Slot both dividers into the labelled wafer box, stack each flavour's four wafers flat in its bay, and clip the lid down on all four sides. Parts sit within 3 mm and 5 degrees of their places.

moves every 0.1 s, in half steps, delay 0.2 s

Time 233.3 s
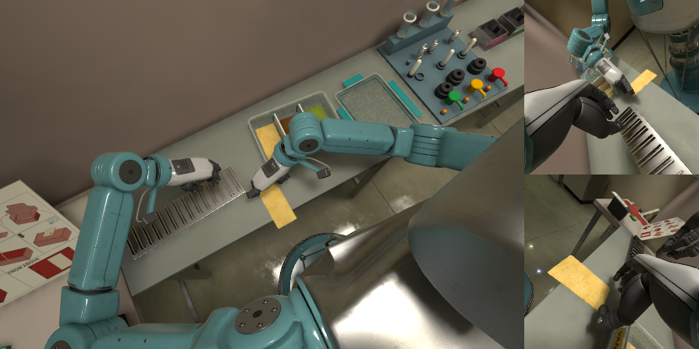C570 R493689307500600500411500454036t515512611i516582613m506543574e583653320 L456663302500600500411500454014t515468624i521438625m504439625e426622224

R497524500500498500500
R499528502
R500526500
R500520500
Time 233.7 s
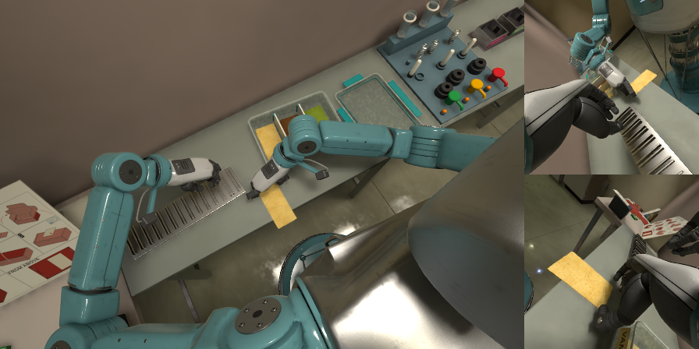C570 R492694308500600500412500453036t515512611i516582613m506543574e583653319 L456663302500600500411500454014t515468624i521438625m504439625e426622224

hold
R500506500
Ri499500500
Ri499500501
Rt500503496i500497496
R501506498t501506495i501495495
Ri501495496
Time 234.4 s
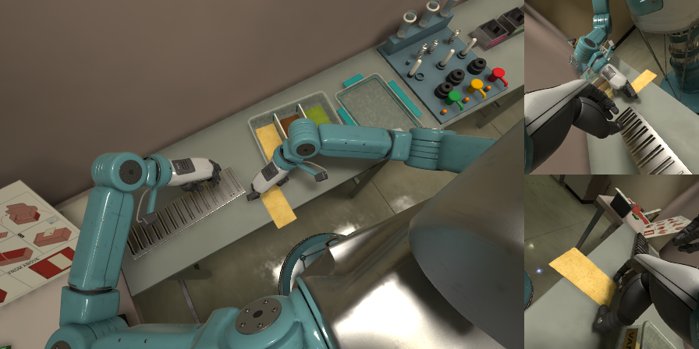C570 R492696307500600500412500453036t515512611i515581612m506543574e583654318 L456663302500600500411500454014t515468624i521438625m504439625e426622224

Rt500501499i500499500
Rt499502500i500496500m500500499
Rt499503500i500495500m500500497
R502498501i501494499
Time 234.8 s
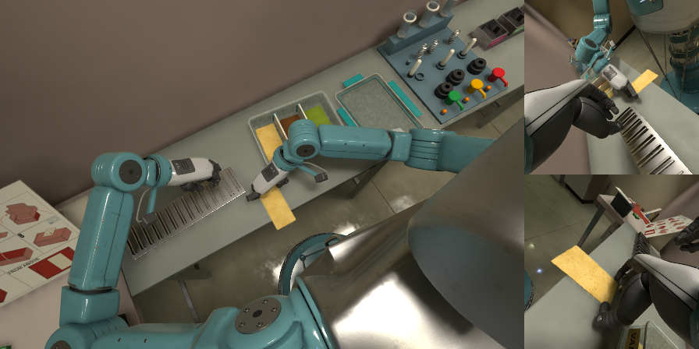C570 R492696307500600500412500453033t516515608i516581609m506543574e583654318 L456663302500600500411500454014t515468624i521438625m504439625e426622224

R500490503i501495499m500500497
R501478506m500500497
R500454513
R502434520m500500497
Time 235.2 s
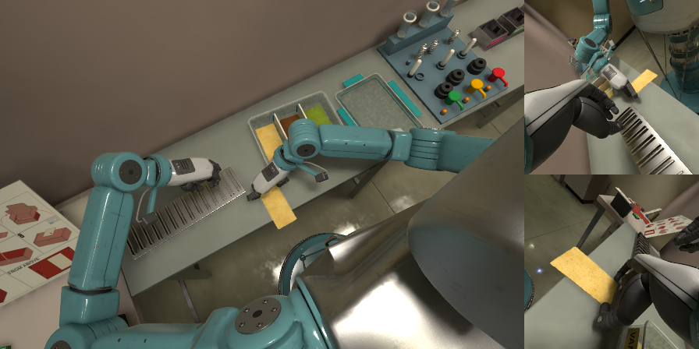C570 R492695307500600500412500453033t516515608i516580609m506544571e583654319 L456663302500600500411500454014t515468624i521438625m504439625e426622224

R502420524
R502414524
R500412526498500499500m500501498
R501414528
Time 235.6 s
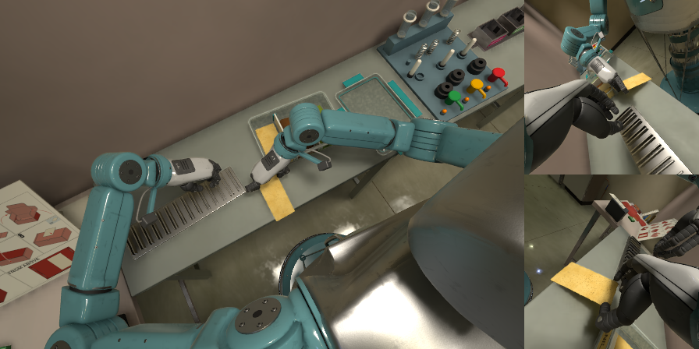C570 R493680312500600500412500453033t516515608i516580609m506544567e581649325 L456663302500600500411500454014t515468624i521438625m504439625e426622224

R502420540500502500500
R503432555501504498500
R505454575500508497500
R505476588501510496500
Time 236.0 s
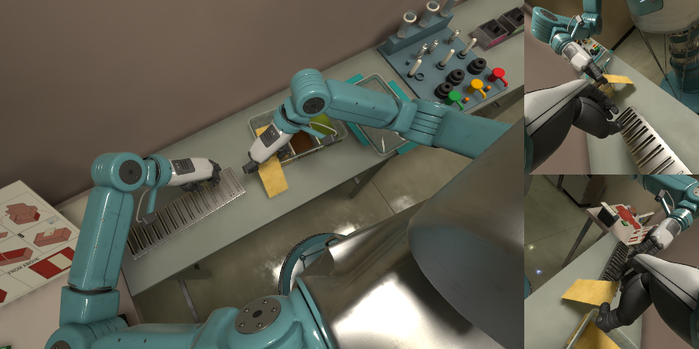C570 R493663319500600500411500454033t516515608i516580609m506545566e578641331 L456663302500600500411500454014t515468624i521438625m504439625e426622224

R504492589502510497500
R504500579501508498500
R504504556501506498500
R503502535501504498500
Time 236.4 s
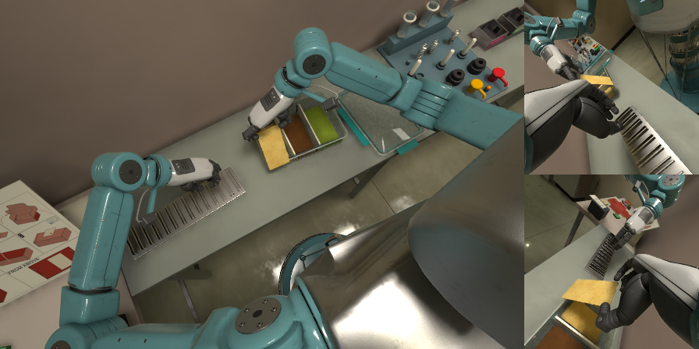C570 R494658337503600501409503460033t516515608i516580609m506545566e578634336 L456663302500600500411500454014t515468624i521438625m504439625e426622224

R501502516
hold
hold
hold
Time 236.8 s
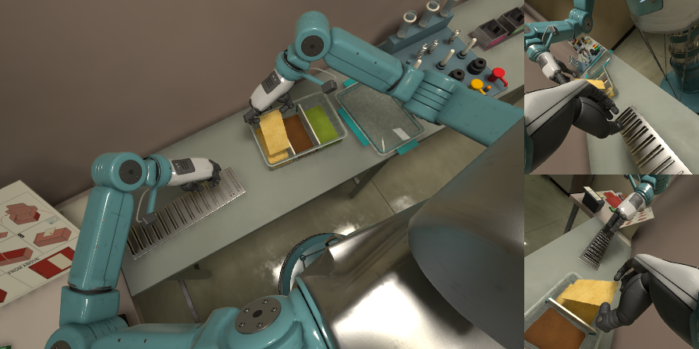C570 R495658344504600501408504462033t516515608i516580609m506545566e578633337 L456663302500600500411500454014t515468624i521438625m504439625e426622224

R500526500500500503500
R502552497
R506560492500500503500
R503550492
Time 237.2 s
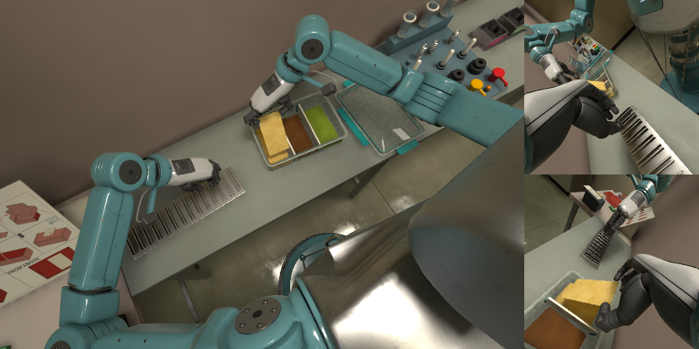C570 R495664343502600501408503462033t516515608i516580609m506545566e580636336 L456663302500600500411500454014t515468624i521438625m504439625e426622224

R495534509
R488522529
R483518542
R483522545
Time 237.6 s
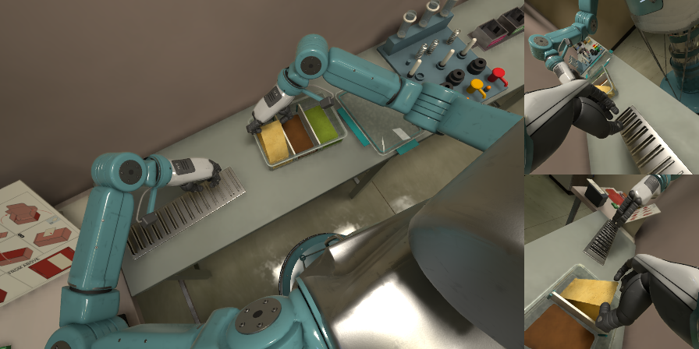C570 R494672345501600501408502462033t516515608i516580609m506545566e580638334 L456663302500600500411500454014t515468624i521438625m504439625e426622224

R486528535
R492532524
R495532509
R500530500
